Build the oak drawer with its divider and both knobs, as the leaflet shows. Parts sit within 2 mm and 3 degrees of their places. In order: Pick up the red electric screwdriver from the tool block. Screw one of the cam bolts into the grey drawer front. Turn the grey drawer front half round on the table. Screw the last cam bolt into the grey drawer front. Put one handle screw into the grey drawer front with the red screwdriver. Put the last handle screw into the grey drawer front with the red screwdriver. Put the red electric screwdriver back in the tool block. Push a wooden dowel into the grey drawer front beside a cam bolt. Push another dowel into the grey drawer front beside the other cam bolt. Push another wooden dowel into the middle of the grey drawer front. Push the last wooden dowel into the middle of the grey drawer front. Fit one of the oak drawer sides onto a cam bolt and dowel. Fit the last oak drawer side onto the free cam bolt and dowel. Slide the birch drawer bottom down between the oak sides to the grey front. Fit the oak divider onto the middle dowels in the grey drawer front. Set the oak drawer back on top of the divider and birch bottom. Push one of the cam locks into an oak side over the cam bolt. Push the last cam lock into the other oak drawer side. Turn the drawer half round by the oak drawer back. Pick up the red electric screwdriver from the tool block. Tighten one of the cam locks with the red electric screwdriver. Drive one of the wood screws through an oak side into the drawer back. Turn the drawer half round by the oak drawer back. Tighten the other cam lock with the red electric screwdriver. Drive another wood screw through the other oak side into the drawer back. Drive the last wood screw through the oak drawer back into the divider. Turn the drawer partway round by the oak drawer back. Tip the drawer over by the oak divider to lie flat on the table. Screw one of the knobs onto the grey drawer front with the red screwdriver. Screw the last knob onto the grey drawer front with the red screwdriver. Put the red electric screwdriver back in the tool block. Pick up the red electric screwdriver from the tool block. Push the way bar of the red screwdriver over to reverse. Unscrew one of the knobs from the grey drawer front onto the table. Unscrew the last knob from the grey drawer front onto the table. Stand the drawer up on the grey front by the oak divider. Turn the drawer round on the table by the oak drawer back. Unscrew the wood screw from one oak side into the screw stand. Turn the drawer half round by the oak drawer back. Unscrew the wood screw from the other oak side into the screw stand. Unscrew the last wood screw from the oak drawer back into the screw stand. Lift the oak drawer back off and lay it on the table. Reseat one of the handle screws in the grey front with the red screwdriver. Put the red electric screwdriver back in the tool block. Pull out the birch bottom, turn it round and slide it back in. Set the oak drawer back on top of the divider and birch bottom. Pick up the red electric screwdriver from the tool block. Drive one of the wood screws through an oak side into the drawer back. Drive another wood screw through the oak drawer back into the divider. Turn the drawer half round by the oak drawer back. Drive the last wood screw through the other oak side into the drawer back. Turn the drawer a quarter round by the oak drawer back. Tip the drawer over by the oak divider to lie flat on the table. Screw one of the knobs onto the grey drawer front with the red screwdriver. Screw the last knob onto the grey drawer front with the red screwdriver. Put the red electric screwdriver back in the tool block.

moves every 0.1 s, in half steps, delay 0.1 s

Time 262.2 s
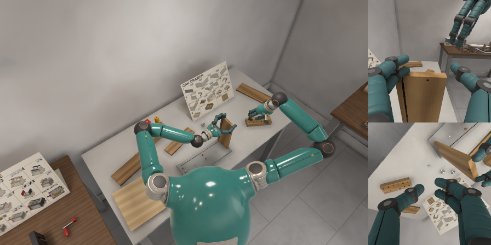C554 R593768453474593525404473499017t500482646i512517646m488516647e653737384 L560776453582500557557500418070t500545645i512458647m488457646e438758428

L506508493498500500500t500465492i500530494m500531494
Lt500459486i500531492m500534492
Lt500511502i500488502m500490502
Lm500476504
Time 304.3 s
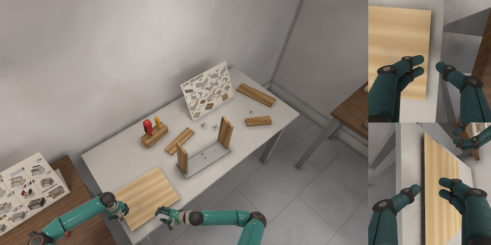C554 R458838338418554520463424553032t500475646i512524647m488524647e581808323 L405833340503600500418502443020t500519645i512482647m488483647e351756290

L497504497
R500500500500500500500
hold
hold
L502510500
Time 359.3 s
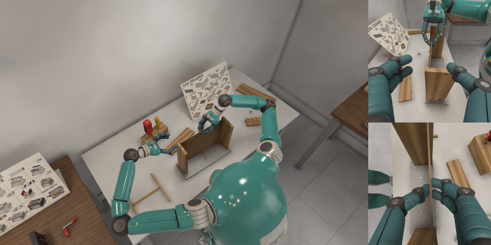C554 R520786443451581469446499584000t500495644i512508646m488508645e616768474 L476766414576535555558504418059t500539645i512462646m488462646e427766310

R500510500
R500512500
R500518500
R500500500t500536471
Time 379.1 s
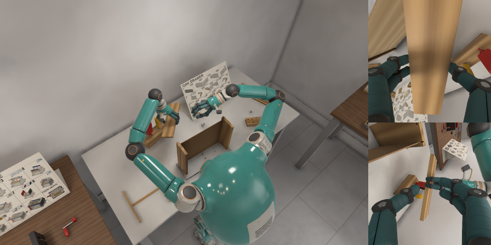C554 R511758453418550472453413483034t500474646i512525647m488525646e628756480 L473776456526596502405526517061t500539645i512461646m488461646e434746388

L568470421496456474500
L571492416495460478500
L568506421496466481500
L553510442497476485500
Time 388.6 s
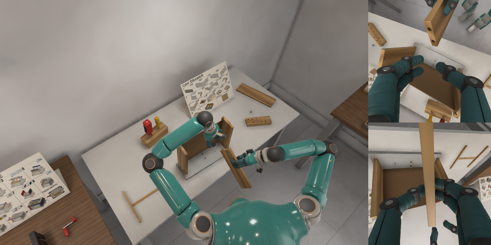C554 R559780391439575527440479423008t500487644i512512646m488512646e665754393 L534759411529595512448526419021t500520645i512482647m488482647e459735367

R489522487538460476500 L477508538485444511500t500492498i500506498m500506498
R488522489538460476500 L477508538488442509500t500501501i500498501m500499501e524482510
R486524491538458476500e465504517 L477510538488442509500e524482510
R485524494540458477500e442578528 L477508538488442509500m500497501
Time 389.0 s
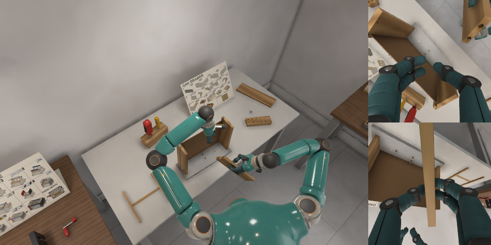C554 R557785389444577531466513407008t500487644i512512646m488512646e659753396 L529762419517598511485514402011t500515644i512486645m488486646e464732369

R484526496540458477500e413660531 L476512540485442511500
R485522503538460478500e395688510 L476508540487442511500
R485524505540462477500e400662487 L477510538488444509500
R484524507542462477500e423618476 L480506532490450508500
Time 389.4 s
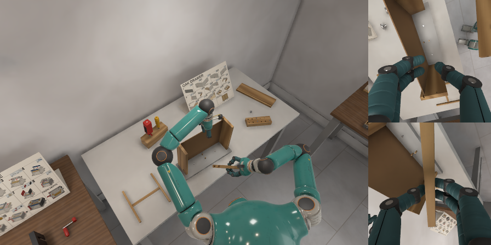C554 R554790388446576536501543410008t500488644i512513646m488512646e642780400 L524764427506600506527504404017t500517645i512484647m488484647e471730372

R484522508542460477500e454572479 L486504523492464506500
R483526510545460476500e484534488 L490506516495476505500
R480524514547462476500e515480506
R480524516547464476500
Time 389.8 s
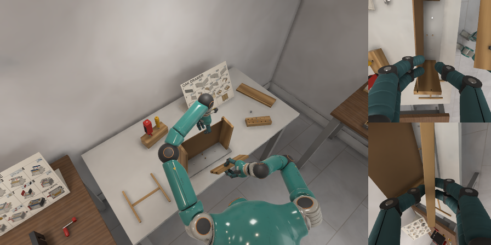C554 R551795390447573543530563428008t500488644i512513646m488512646e632798396 L521765432501600500552500415017t500517645i512483647m488483647e477729375

R481524518545466476500 L500502498500500500500
R481524520545466476500
R480524524549468476500
R480524524551470477500
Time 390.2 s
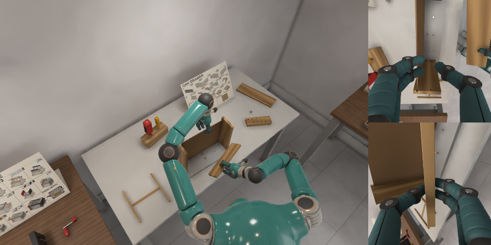C554 R546801395447566554560574469008t500488644i512513646m488512646e636790398 L520765433500600500555500416017t500517645i512483647m488483647e477729375

R478524524553474477500
R480522526553476477500t500537475i500465479
R479522528553478477500e491492502
R479522528553482477500
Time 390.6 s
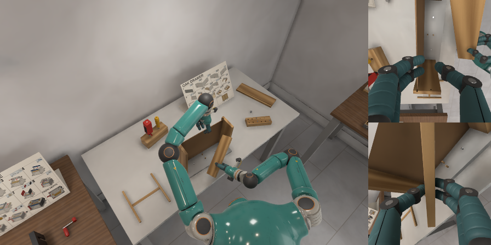C554 R541806401445552566575566510008t500488644i512513646m488512646e636786400 L520765433500600500554500416017t500517645i512483647m488483647e477729375

R479524528554486478500
R479522528556490480500
R479522528558494481500
R479522530560496479500
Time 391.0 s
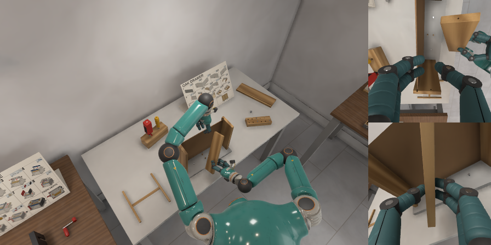C554 R537811407445532577581542541008t500488644i512513646m488512646e632786400 L520765433500600500554500416017t500517645i512483647m488483647e477729375

R477522529556496480500
R476522531549498483500
R475520537538498488500
R473520543522500493500
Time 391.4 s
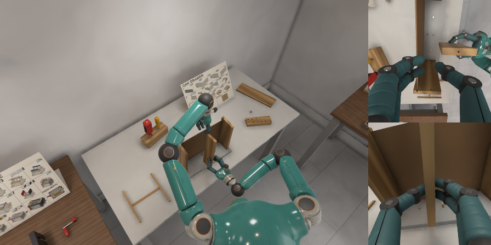C554 R532815414446507584584510554008t500487644i512512646m488512646e624787400 L520765433500600500554500416017t500517645i512483647m488483647e477729375

R471520547509500496500
R471518545
R476512533
R485506521
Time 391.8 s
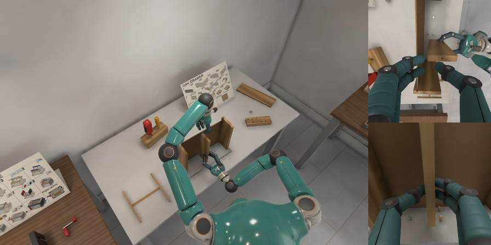C554 R526819423446500584584500554008t500487644i512512646m488512646e620788400 L520765433500600500554500416017t500517645i512483647m488483647e477729375

R493502511
hold
hold
hold
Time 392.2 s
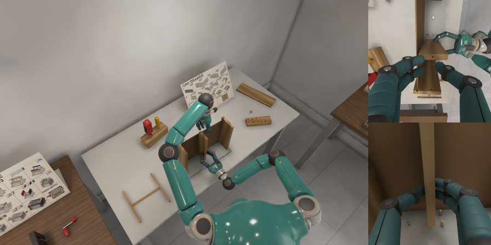C554 R524821427445500584584501555008t500487644i512512646m488512646e619788400 L520765433500600500554500416017t500517645i512483647m488483647e477729375

R505502505502502500500
R510506511502504500500
R513508513502506500500
R515508514502506500500
R513508513502506500500
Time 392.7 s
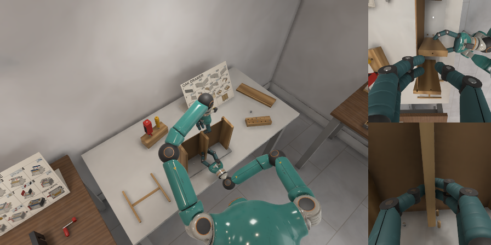C554 R525822429448499585585500552008t500487644i512512646m488512646e619789400 L520765433500600500554500416017t500517645i512483647m488483647e477729375

R511506513502506500500
hold
R501500502
hold
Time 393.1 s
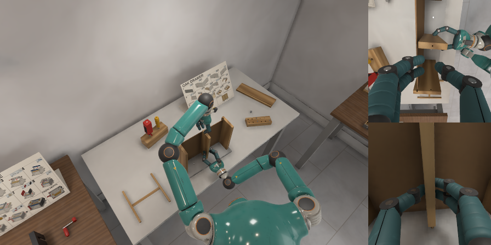C554 R528823432451498587587500549008t500487644i512512646m488512646e620790399 L520765433500600500554500416017t500517645i512483647m488483647e477729375

hold
R500500500
R500502502
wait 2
Rt500536476i500465478
hold
R500500500
R500504500
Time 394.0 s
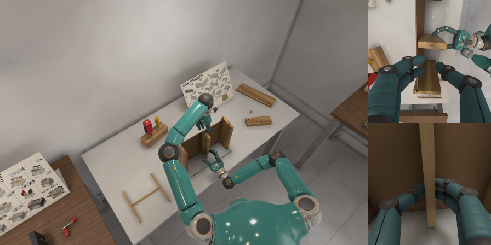C554 R528823432451498587587500549008t500487644i512512646m488512646e620790399 L520765433500600500554500416017t500517645i512483647m488483647e477729375

R500508500
R500510498
R500510500
R500510500
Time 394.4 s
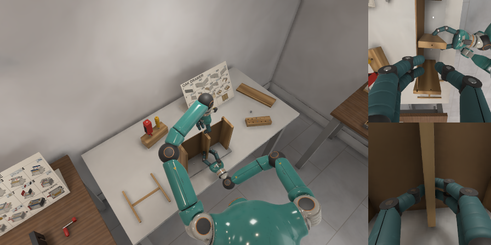C554 R528825432451498587587500549008t500487644i512512646m488512646e620791399 L520765433500600500554500416017t500517645i512483647m488483647e477729375

R500510500
R500514500
R500516500
Rm500465478 L500500502
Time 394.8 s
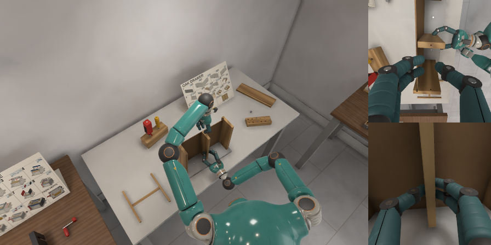C554 R528826432451497587587500549008t500487644i512512646m488512646e619792398 L520765433500600500554500416017t500517645i512483647m488483647e477729375

R500514500499500498500
R500500502500500500500
R500500500498500500500
hold
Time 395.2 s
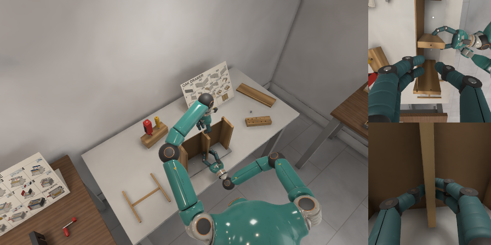C554 R528826432451497587587500549008t500487644i512512646m488512646e619792398 L520765433500600500554500416017t500517645i512483647m488483647e477729376

hold
hold
hold
L506516501
L511530505
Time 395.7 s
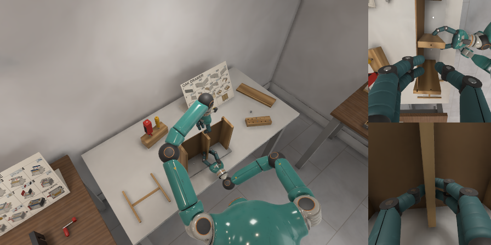C554 R528826432451498587587500549008t500487644i512512646m488512646e619792398 L520765433500600500554500416017t500517645i512483647m488483647e477729375

L519546507
L522554509
L519550507
L511536505
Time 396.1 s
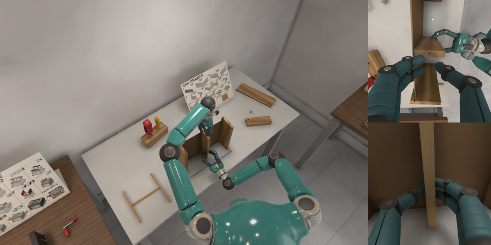C554 R528826432451498587587500549008t500487644i512512646m488512646e619792398 L524774434500600500554500416017t500518645i512483647m488483647e478733378

L504522501
L500514500
L500506500
hold
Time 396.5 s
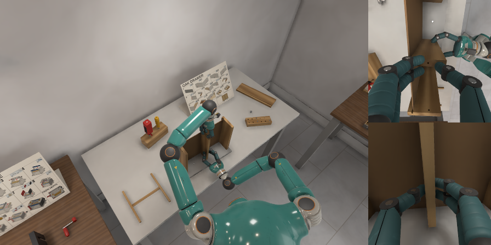C554 R528826432451498587587500549008t500487644i512512646m488512646e619792398 L525779435500600501554500416017t500517645i512483646m488483647e478736378

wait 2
R500504500 L498508500
R500506500 L498512500t500500501
R500510500 L498516501
R500514500 L498518501
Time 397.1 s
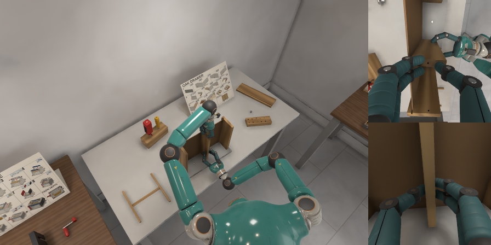C554 R528826432451497587587500549008t500487644i512512646m488512646e619792398 L526779434500600501554500416017t500517645i512483646m488483647e477736378

R500516500t500536477i500464477 L498522501t500501501
R500520500499500498500 L498524501i500501501
R500522500 L498528501t500502501
R500524500 L497530503
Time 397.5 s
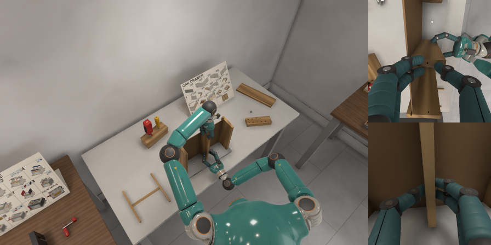C554 R528827432451497587587500549008t500487644i512512646m488512646e619793398 L526780434501600501554500416016t500516645i512482646m488483647e477736378

R500526500 L497532503
R500530500t500538472i500467481m500467481 L498536501t500503501
R500532500 L498538501i500502501
R500534500 L497540503t500503502
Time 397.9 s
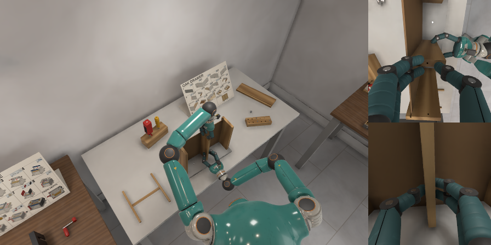C554 R528828432451496587587500549008t500488644i512513646m488513646e619794398 L526781434501600502555501416016t500516645i512482646m488483647e477737378

R500536500 L497544503e499510504
R500538500 L497546503t500504502i500503501
R500540500 L497548503
R500544500 L497552503t500504503
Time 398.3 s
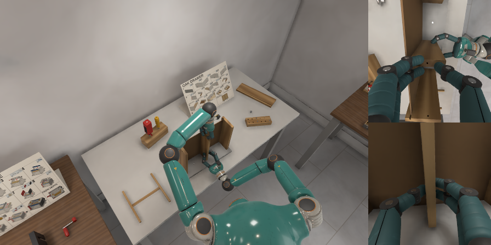C554 R528830432451495587587500549008t500488644i512513646m488513646e618795397 L526782434501600502555501416016t500516645i512482646m488483647e476737378

R500538500 L497554503t500504503
R499504506498500500500 L498504508498500500500t500500501i500503500m500503499
L496504507498500501500t500495498i500507498m500507498
R499500506500500500500 L501508506502500500500t500488496i500510497m500510497
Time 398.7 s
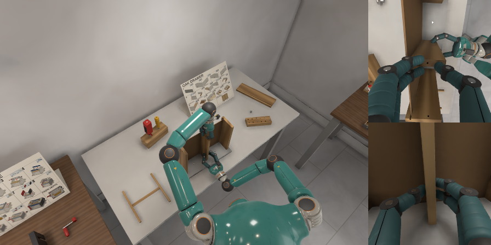C554 R528831432451496587587500549008t500488643i512513646m488513646e618796397 L526782435501600501555500416015t500517645i512484647m488485646e477737378

L500506502t500489496i500508497
hold
Lt500498499m500501499
Lt500511504i500493503m500492503
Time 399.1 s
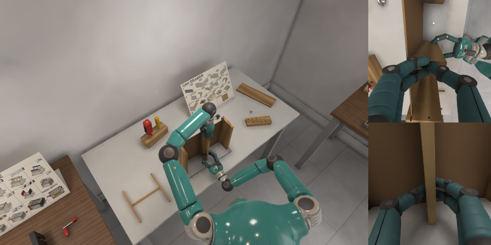C554 R528831432451496587587500549008t500488643i512513646m488513646e618796397 L526782435501600503555502416000t500506641i512492643m488493644e476737378

R499502506 L500506502t500512504i500491503m500490503
R499504506 L500508502
R499508504 L500512500t500506502
R499510504 L500516500498500500500t500505502m500496501
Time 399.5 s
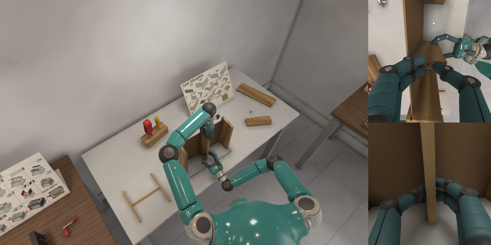C554 R528831432451495587587500549008t500488643i512513647m488513646e618796397 L526782435501600503555502416011t500514644i512485646m488486646e476737378

R499512504 L498520501t500506503m500496502
R499514504 L498522501t500507503m500495502
Lt500508503
Lt500509503m500495502
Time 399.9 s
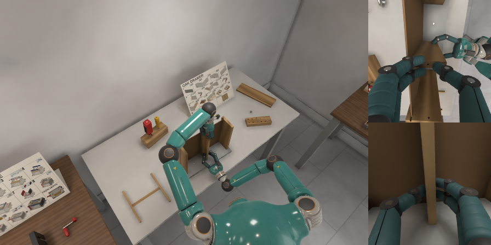C554 R528831432451494587587500549008t500488643i512513647m488513646e618797396 L526782435502600503555502416012t500514644i512484646m488486645e476737378

Lt500509504m500494503
L500522502t500510504
Lt500511504m500493503
R499516506 L498524501t500512504
L498528501m500492503
R499520504 L498530501t500513504
R499522506 L500534502t500514505m500491504
R499524506 L500536502t500515505
R499526504 L498540501t500516505m500490504
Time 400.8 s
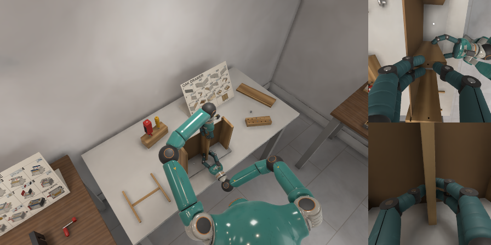C554 R528831432451494587587500549008t500488643i512513647m488513646e618797396 L526782435502600503555502416012t500514644i512484646m488486645e476737378

Lt500517505
Lm500489504
Lt500518505
Lt500519506
Lt500520506m500488505
R499528506 L498542501
R499530506 Lt500521506m500487505
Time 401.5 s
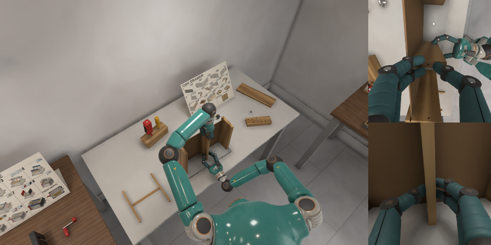C554 R528832432452493587587500549008t500488643i512513647m488513646e617797396 L526782435502600504555502416012t500514644i512484646m488486645e476737378

R499534504 L498546501
R499536504 Lm500486505
L498548501t500522506
Lm500485505
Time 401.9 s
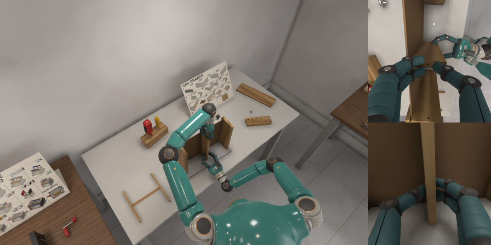C554 R527832432452493587587500549008t500488643i512513647m488513646e617798396 L526782435502600504555503417012t500514644i512484646m488485645e476737378

hold
Lt500523506
Rt500534476i500469482m500469482 Lm500484506
R499526504t500517492i500485494m500485494 L497538503
R500520502t500499500i500500501m500500501 L500526502t500524507m500483506
R500512502t500498500i500501500m500501500 L500510502
R500494502t500497500i500502500m500502500 L500496500m500483505
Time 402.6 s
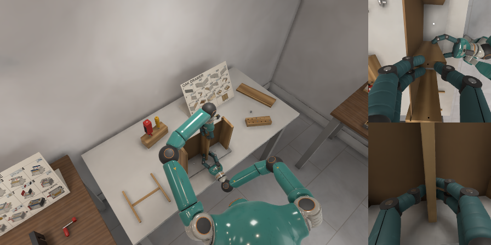C554 R527834432451494587587500549010t500488644i512514647m488514647e617798396 L526782435501600503555502416016t500517645i512484646m488485647e476737378

R500488500t500497500i500503499m500503499 L503484497t500517503
Rt500490501i500510499m500510499 L501476496t500507501m500494501
Rt500489501 L500480498t500487497m500508497
Rt500492501i500507500m500507500 Lt500483496m500513496
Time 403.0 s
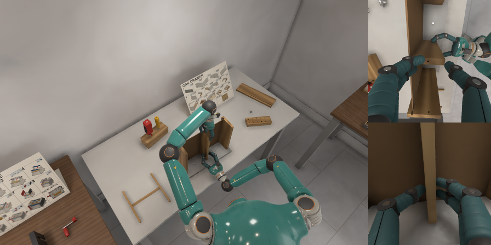C554 R527832432451495587587500549019t500482644i512518647m488518647e618797396 L526778435501600502555501416042t500536650i512484646m488469651e477736378

R500506500 L500504502t500485496m500512496
hold
Lm500504499
hold
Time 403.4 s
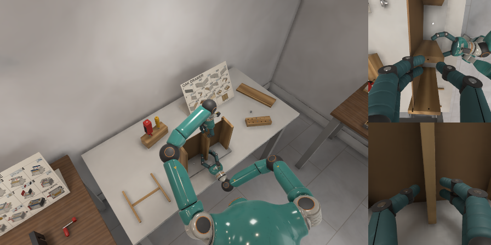C554 R527832432451495587587500549033t500475645i512525647m488525647e618797396 L526777435501600502555501416020t500520646i512484646m488481648e477735378

hold
R500510500 L500510502t500499500
hold
hold
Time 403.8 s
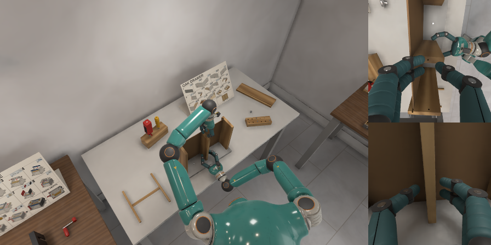C554 R528833432451495587587500549033t500475645i512525647m488525647e618797396 L526777435501600502555501416017t500518646i512484646m488484647e477735378

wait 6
R500502498
hold
R500500500
hold
hold
R509502486 L500494500e504490499
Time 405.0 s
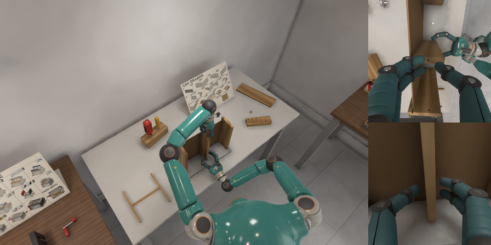C554 R527833432451495587587500549033t500475645i512525647m488525647e618797396 L526778435501600502555501416017t500518646i512484646m488484647e477735378

R519502472 L500482500
R534500452 L502468500
R550498444495502503500 L500466500
R564482462486508507500 L500466500
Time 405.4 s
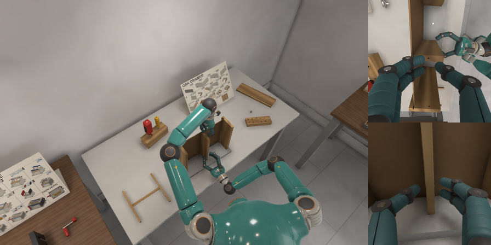C554 R530833428451495587587500549033t500475645i512525647m488525647e621798396 L526775435501600502555501416017t500518646i512484646m488484647e478733378

R575468495477514511500 L500476500
R586454526467520517500 L500488500
R592444546460524521500e588446510
R591440550458524523500e589436506
